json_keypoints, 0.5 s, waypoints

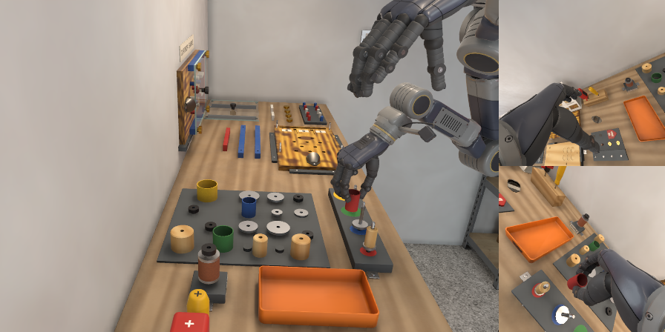R 379 -170 143, 0 -1 -100, 100 6 0, 22, tips 15 28 124, 23 65 125, 6 65 125, -10 41 57, -22 41 52. L 505 106 461, 0 0 -100, -100 0 0, 96, tips 15 12 123, 21 -106 124, 4 -106 125, -13 -107 122, -28 -104 102. Base. Camera 821 569 574, -24 -88 -41, -97 24 4
{"right": {"points": [378.9, -168.9, 263.4, 358.4, -171.1, 143.4, 400.3, -168.8, 143.5], "thumb": [15.5, 28.0, 123.9], "index": [23.5, 65.0, 125.0], "middle": [6.2, 65.0, 124.7], "ring": [-9.6, 41.1, 56.8], "little": [-21.6, 41.0, 51.5]}, "left": {"points": [505.5, 105.7, 581.2, 447.3, 106.0, 461.3, 563.3, 106.0, 461.1], "thumb": [15.1, 12.0, 123.1], "index": [21.1, -105.7, 124.2], "middle": [4.0, -106.2, 125.3], "ring": [-12.5, -106.9, 121.5], "little": [-28.1, -104.4, 102.2]}, "base": [0.0, 0.0, 0.000]}

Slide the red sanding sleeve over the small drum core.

{"right": {"points": [348.7, -121.4, 262.2, 335.3, -123.0, 142.2, 362.1, -119.5, 142.2], "thumb": [16.2, 37.6, 121.5], "index": [22.7, 60.2, 123.8], "middle": [6.1, 61.0, 123.4], "ring": [-10.6, 42.2, 55.6], "little": [-21.0, 40.5, 52.0]}, "left": {"points": [506.3, 105.5, 580.9, 448.1, 105.7, 461.0, 564.1, 105.7, 460.9]}, "base": [-0.3, -0.1, 0.000]}
